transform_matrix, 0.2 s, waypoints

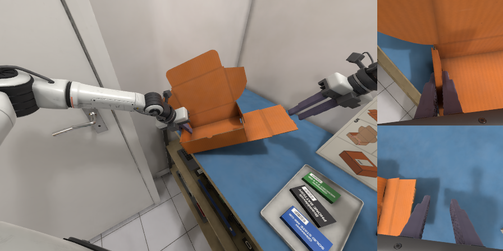R 674 -262 1013, 27 40 -88, 17 -91 -37, 39. L 599 154 878, 48 -31 -82, 17 -89 43, 9. Base. Camera 150 23 1332, 72 21 -67, 28 -96 0
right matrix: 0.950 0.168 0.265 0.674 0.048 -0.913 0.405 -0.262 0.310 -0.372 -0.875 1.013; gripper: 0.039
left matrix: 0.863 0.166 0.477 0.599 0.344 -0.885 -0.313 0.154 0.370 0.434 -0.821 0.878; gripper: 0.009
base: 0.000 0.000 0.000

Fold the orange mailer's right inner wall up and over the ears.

right matrix: 0.949 0.170 0.265 0.676 0.051 -0.914 0.403 -0.237 0.310 -0.369 -0.876 0.994; gripper: 0.050
left matrix: 0.866 0.174 0.469 0.600 0.346 -0.885 -0.312 0.154 0.361 0.432 -0.826 0.876; gripper: 0.000
base: 0.000 0.000 0.001
